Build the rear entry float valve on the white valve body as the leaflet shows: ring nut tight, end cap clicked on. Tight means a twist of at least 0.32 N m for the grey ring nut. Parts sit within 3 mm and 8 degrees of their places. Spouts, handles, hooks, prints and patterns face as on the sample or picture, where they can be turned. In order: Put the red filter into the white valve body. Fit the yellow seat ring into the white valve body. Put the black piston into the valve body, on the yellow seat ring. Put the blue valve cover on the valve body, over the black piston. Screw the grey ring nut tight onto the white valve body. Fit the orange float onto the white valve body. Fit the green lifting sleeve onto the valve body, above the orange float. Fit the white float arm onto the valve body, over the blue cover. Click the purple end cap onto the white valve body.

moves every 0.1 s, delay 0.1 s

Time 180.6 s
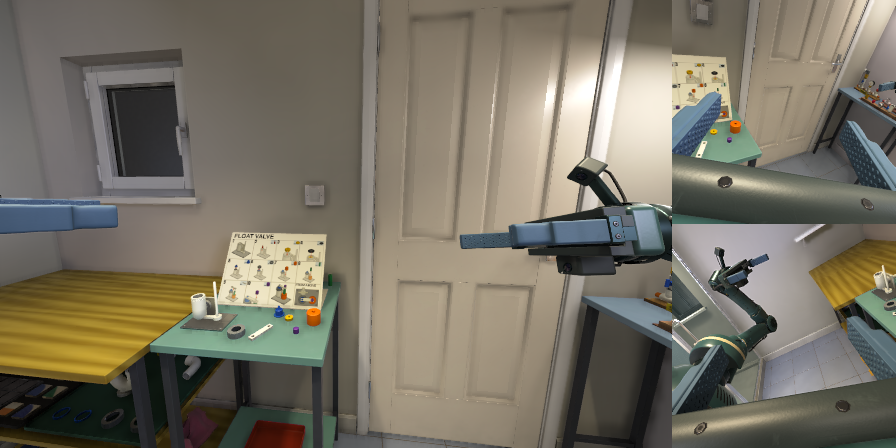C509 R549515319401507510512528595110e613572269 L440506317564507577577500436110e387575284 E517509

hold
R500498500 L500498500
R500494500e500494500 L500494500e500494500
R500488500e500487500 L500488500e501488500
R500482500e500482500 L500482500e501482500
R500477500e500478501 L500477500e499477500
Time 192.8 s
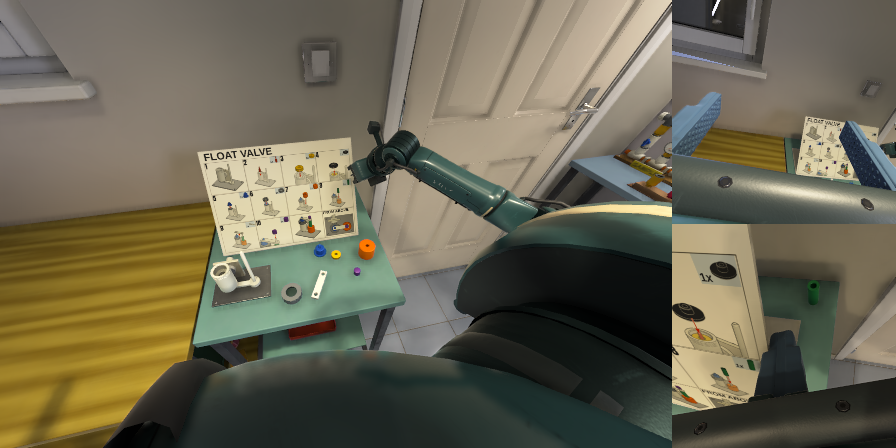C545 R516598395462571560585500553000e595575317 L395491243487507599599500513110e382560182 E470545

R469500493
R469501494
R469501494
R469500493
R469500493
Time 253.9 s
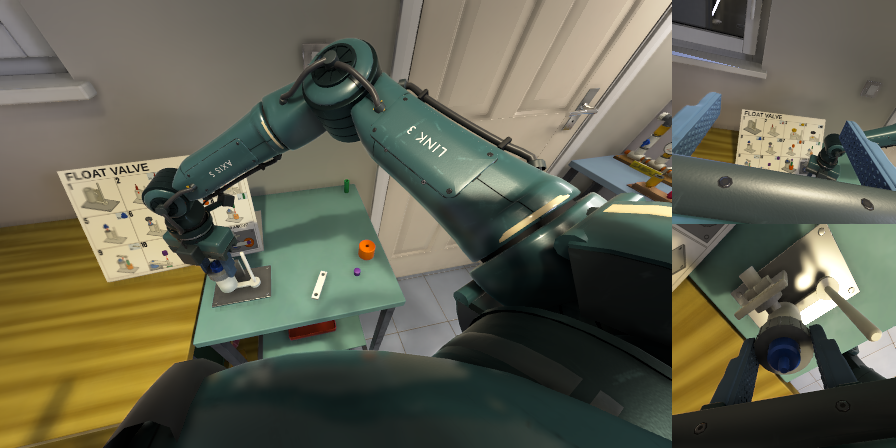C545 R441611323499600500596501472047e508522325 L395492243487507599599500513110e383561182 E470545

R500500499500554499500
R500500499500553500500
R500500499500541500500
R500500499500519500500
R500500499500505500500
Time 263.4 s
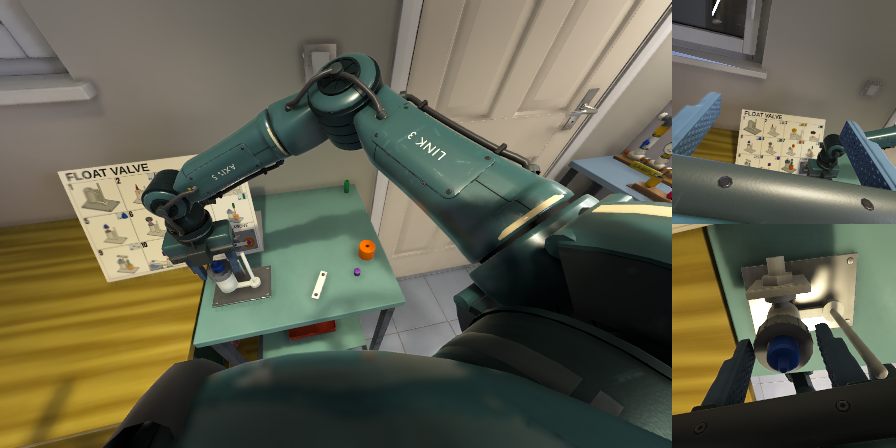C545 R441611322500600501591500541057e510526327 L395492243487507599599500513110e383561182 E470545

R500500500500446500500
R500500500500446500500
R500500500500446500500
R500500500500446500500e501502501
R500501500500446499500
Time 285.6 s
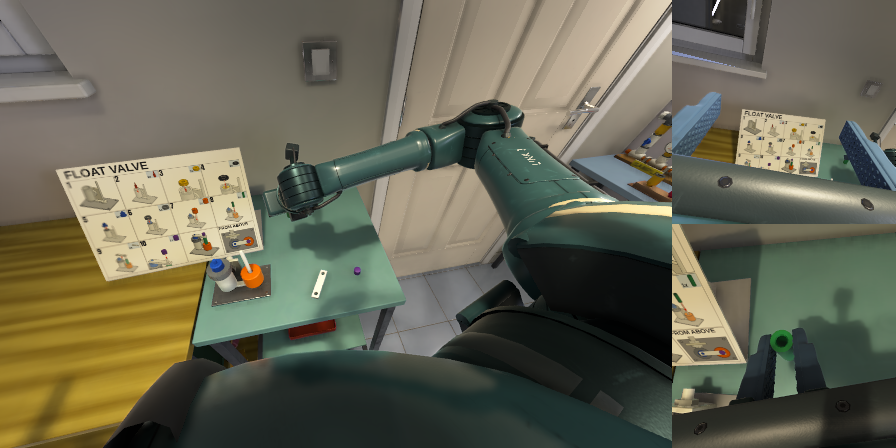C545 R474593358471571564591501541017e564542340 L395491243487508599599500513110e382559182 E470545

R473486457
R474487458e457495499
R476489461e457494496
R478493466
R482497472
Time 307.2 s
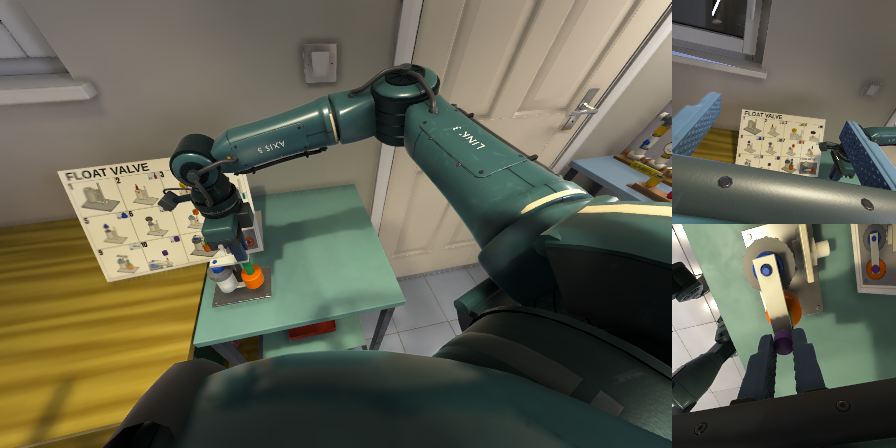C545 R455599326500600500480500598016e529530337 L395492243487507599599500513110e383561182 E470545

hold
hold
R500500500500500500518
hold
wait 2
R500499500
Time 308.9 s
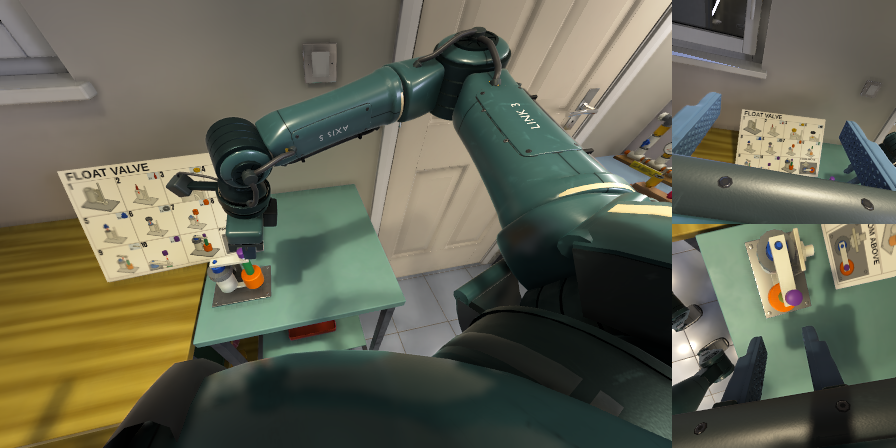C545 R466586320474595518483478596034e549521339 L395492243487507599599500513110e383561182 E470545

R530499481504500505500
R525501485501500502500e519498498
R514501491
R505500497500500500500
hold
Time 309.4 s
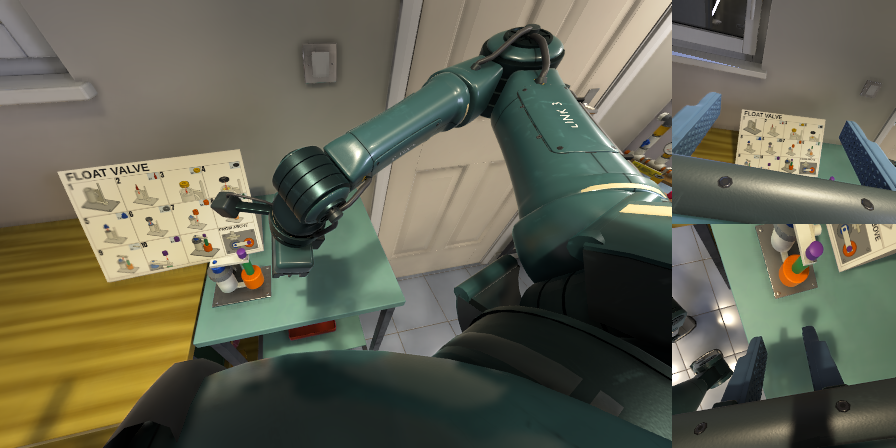C545 R480585311464590523486470594034e561520338 L395492243487507599599500513110e383561182 E470545

hold
L497508508498500500500
L493517517496499499500
L488525526495499499500
L485530532494499499500
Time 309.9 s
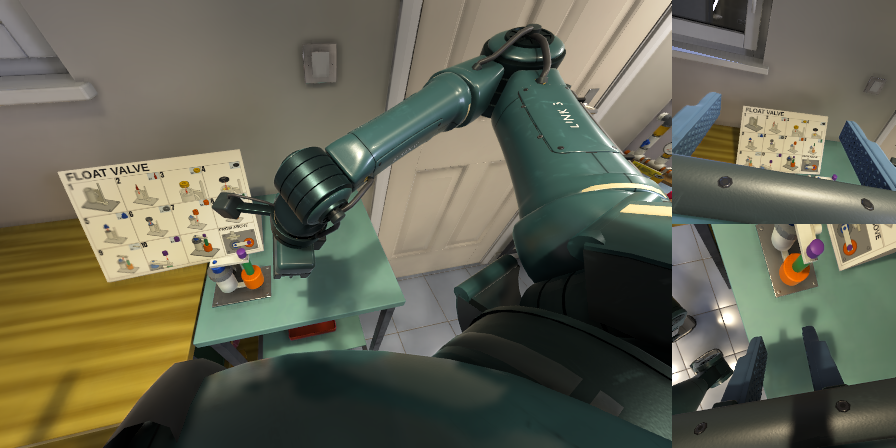C545 R480585311465591523486470594034e562520338 L394496247486511598599500514110e383563183 E470545

L484533534494499499500
L483534535494499499460
L483534535494499498460
L483534535494498498460
L483534536494499499460
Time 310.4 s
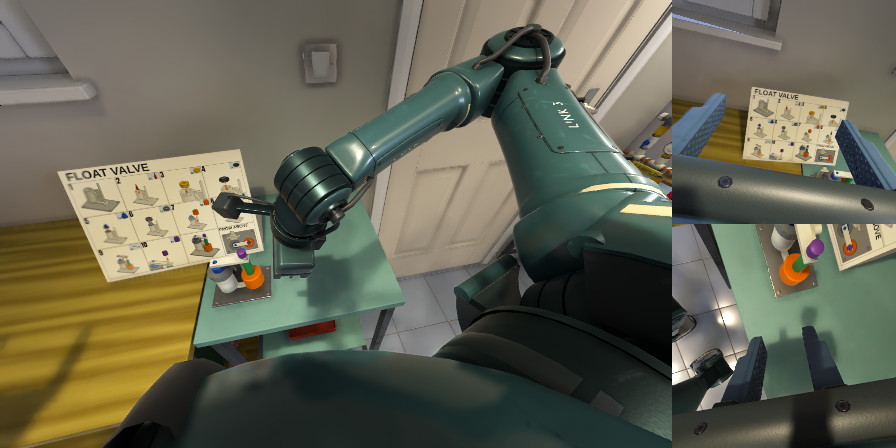C545 R480585311465591523486470594034e562520338 L384514266485523596599499516098e386572184 E470545

L482534536494499499460
L482534535494499499460
L482534536494499499460
L482534536494498498460
L483533536494498498460
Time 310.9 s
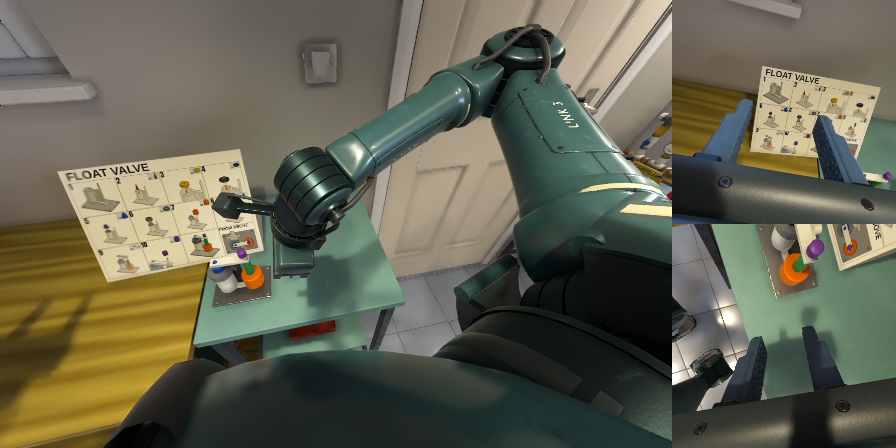C545 R480585311465591523486470594034e561520338 L374534286483535592598499518053e386571185 E470545

L483533536494499499460
L482533536494499499466
L481533536494498499500
L482533537494498499500
L482534536494499499500
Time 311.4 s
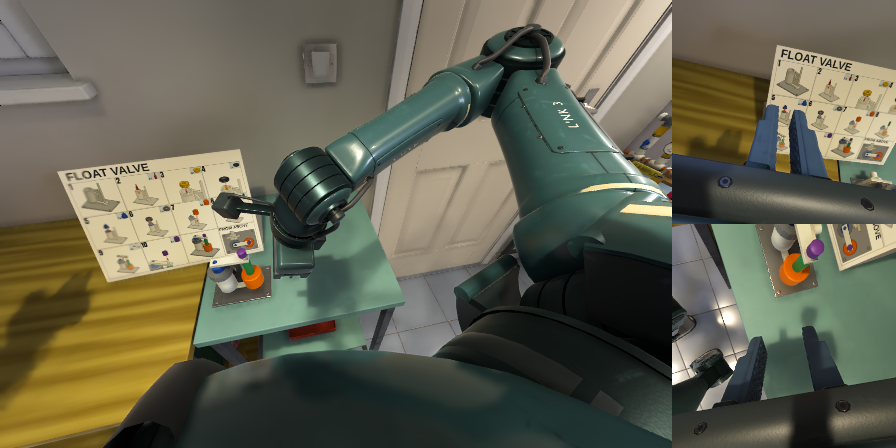C545 R480585311465591523486470594034e561520338 L364554306482546587598499521008e383571197 E470545

L482534536494499498500
L482533536494498498500
L482533536494498499500
L482534536494498499500
L482534536493498499500
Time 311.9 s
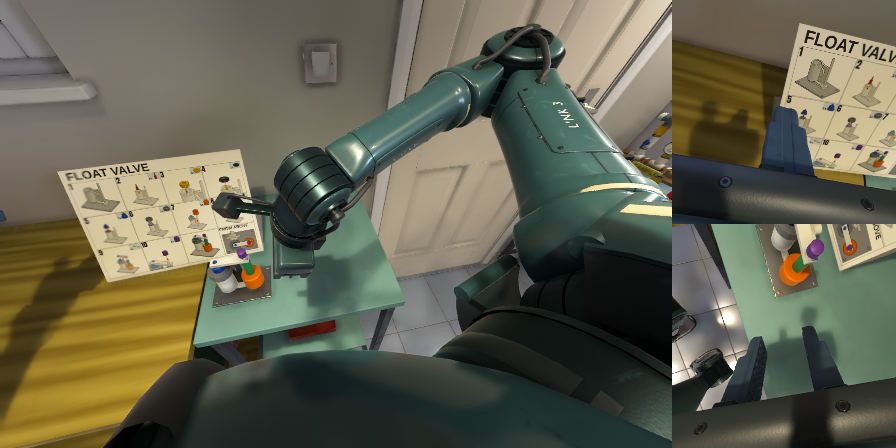C545 R480585311465591523486470594034e561520338 L355573326481557580597499523000e386575217 E470545

L483533536493498499500
L483532535494498499500
L485529531495498499500
L488525527495499499500
L491520521496499499500
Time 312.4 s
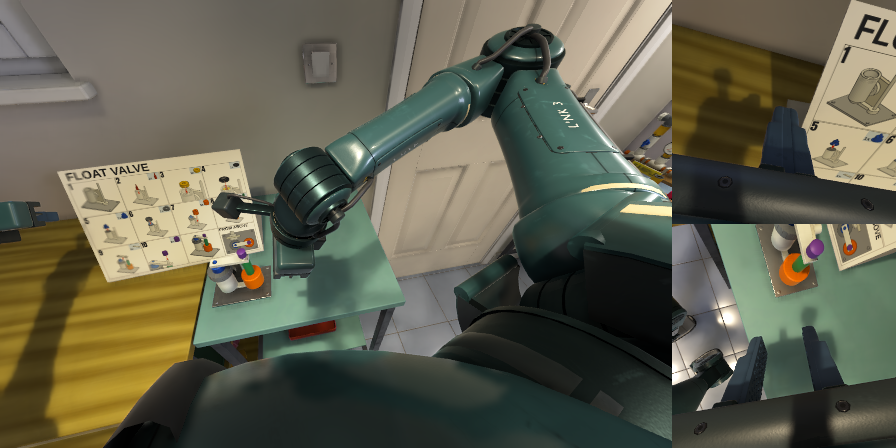C545 R480585311465591523486470594034e562520338 L346592344481567572597500526000e392570240 E470545

L494514515497499499500
L496507508498499500500
hold
hold
hold
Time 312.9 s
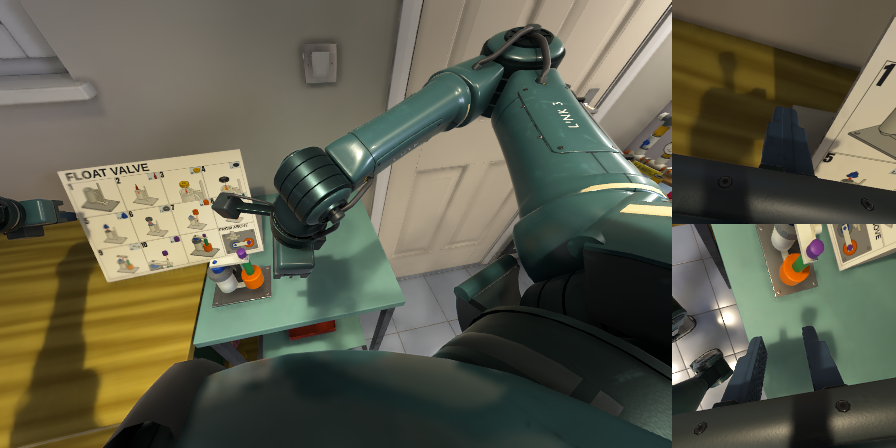C545 R480585311465591523486470594034e561520338 L343599351481571568596500526000e396563252 E470545

L504500501
L510500502
L514500503
L516500504
L519500505
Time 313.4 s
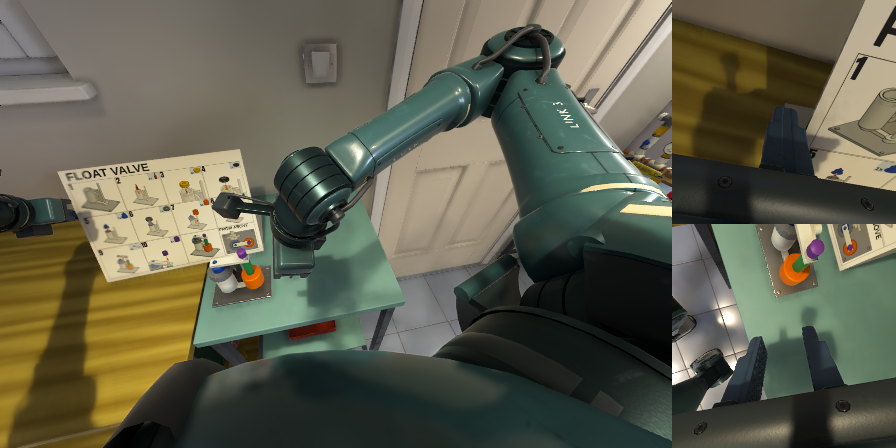C545 R480585311465591523486470594034e562520338 L348599352481571568596501527000e396566251 E470545

L522500506500500499500e505511499
L526501507
R500500500 L528500507
L529500507
L530499508
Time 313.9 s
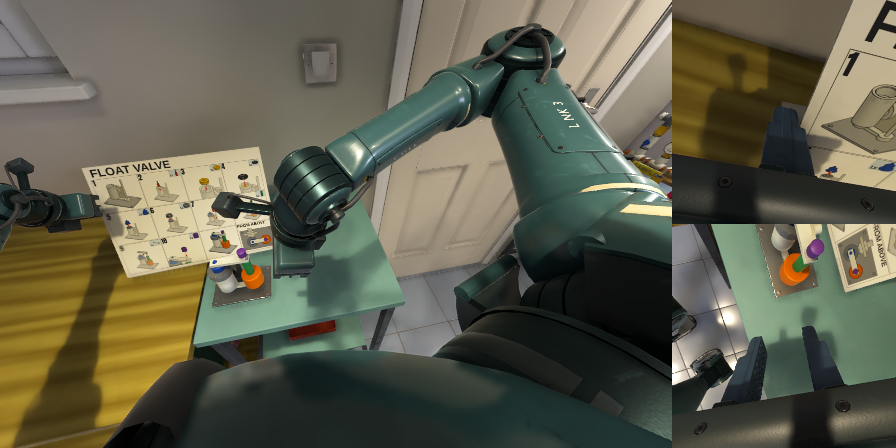C545 R480585311465591523486470594034e562520338 L362599356481571568596500527000e399572250 E470545

L530500508
L530500508
L530500508
L529500508
L529500508
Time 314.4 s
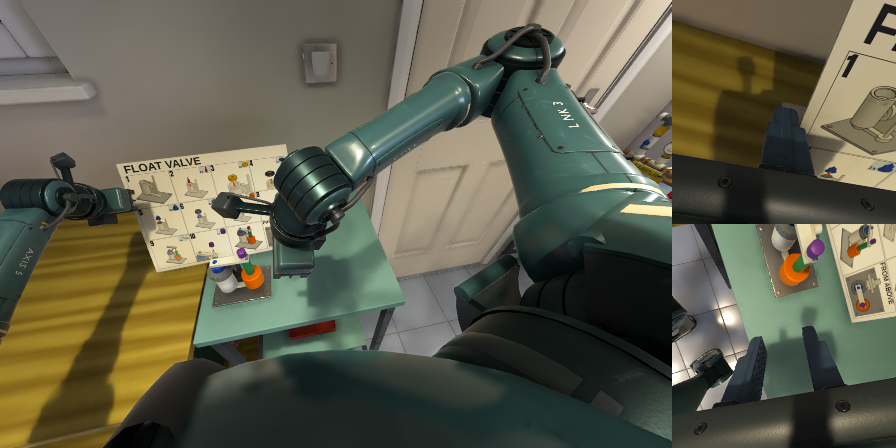C545 R480585311465591523486470594034e562520338 L377599360481571568596500527000e402575251 E470545

L530500508
L530499508
L529500508
L529500508e507500507
L529500507e505498507
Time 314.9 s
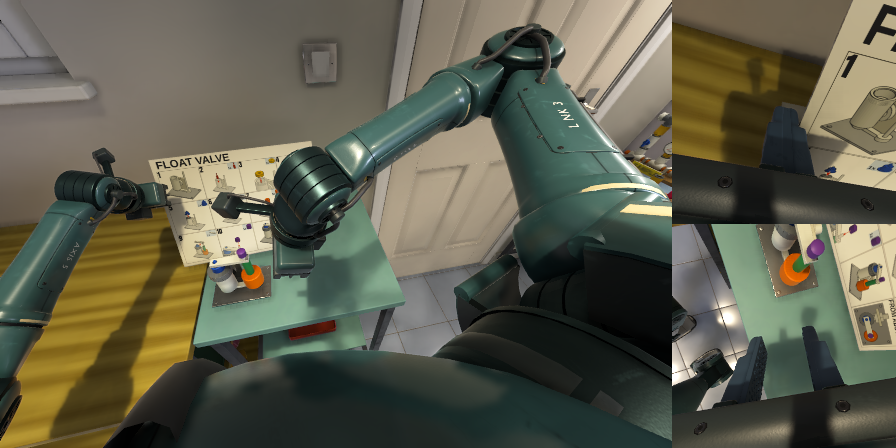C545 R480585311465591523486470594034e561520338 L394599365481571568596500527000e407577255 E470545

L527499507e507498507
L526499507e506497507
L524500506500500499500e503494507
L522501505e504495506
L520500505e504495507
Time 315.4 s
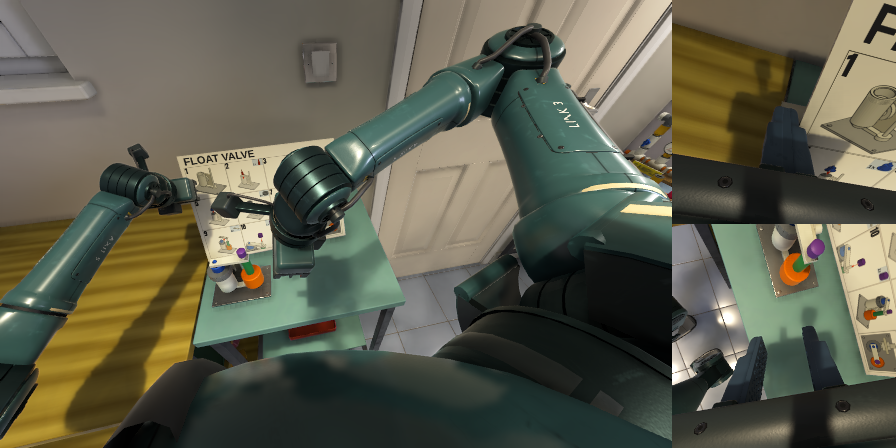C545 R480585311465591523486470594034e562520338 L408599369481571568596500527000e410575258 E470545

L518500505e502493506
L516501504
L514500504
L513500503
L511500503e502496504
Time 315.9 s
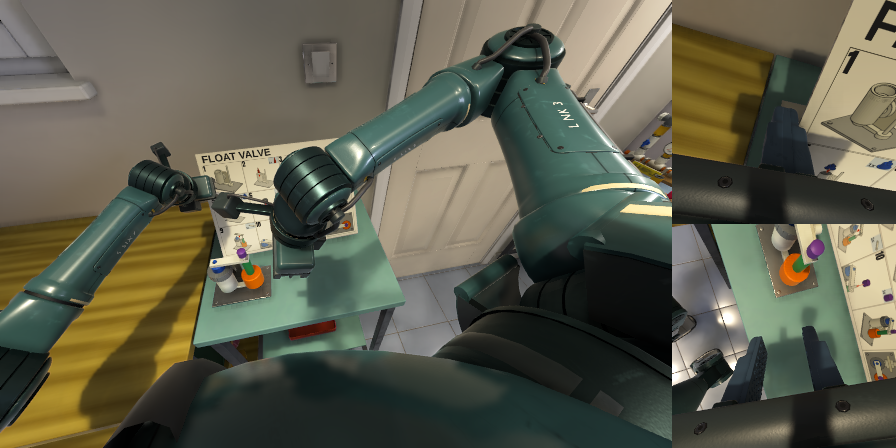C545 R480585311465591523486470594034e562520338 L417599371481571568596500527000e412573262 E470545

hold
hold
L500500500
hold
L499499499500500500540
L493497495
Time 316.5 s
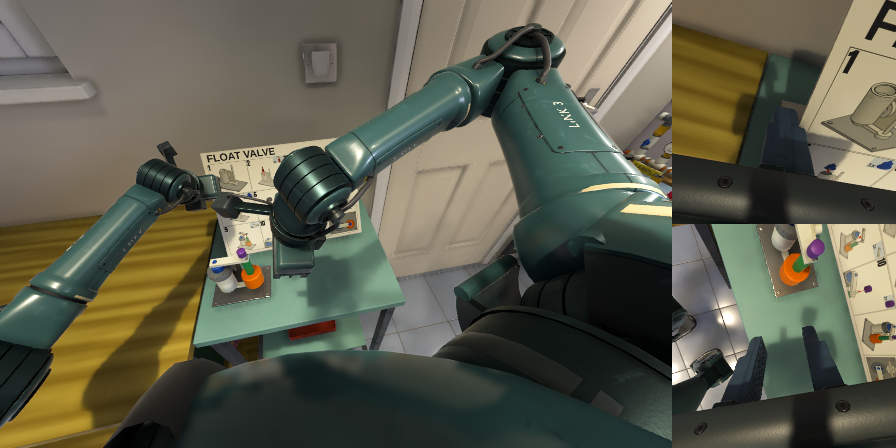C545 R480585311465591523486470594034e561520338 L419599372481571568596500527000e413572263 E470545

L488492489
L489483480
L494473474
L499466470
L503463469
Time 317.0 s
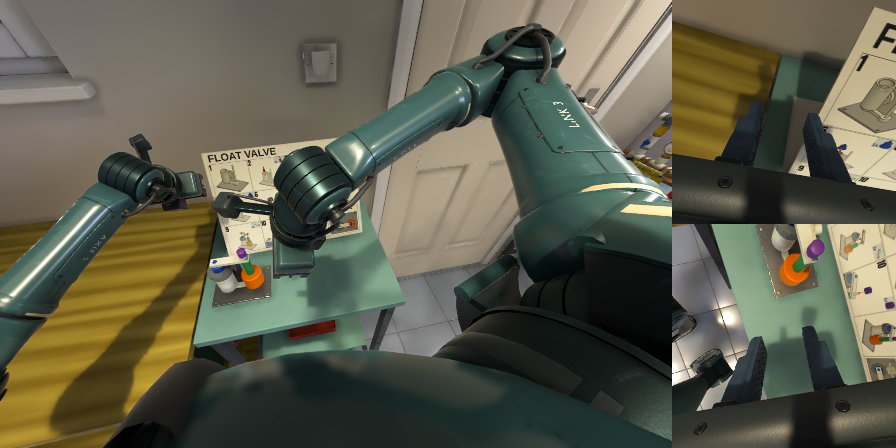C545 R480585311465591523486470594034e562520338 L415589362481571568596500527040e406571257 E470545

L505462470
L506462471
L506464473499501501500
L505467476
L505473480
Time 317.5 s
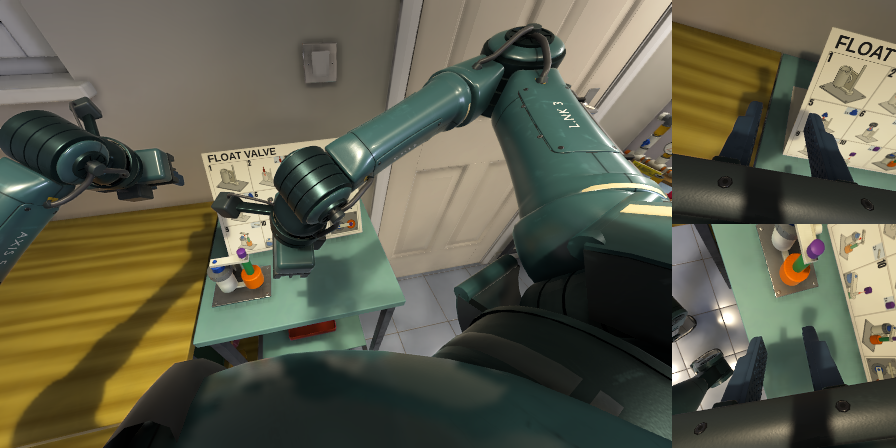C545 R480585311465591523486470594034e562520338 L418569346481571568596501526040e397566252 E470545

L504479485
L502488492
hold
hold
hold
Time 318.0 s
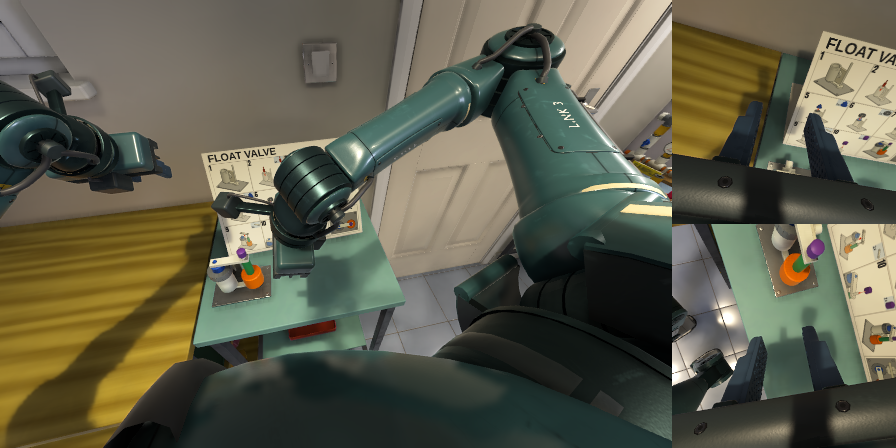C545 R480585311465591523486470594034e562520338 L420561341481571568596500526040e395562251 E470545

hold
hold
hold
hold
hold
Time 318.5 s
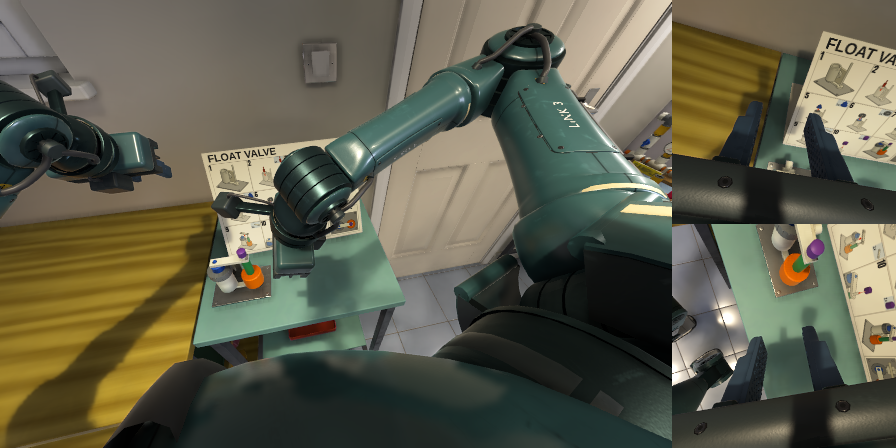C545 R480585311465591523486470594034e561520338 L420561341481571568596501526040e395562251 E470545

hold
hold
hold
hold
hold
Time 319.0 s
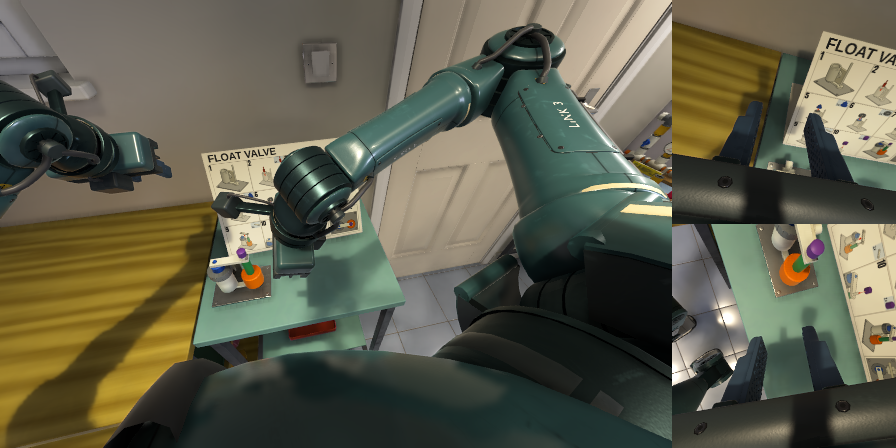C545 R480585311465591523486470594034e561520338 L420561341481571568596501526040e395562251 E470545

done
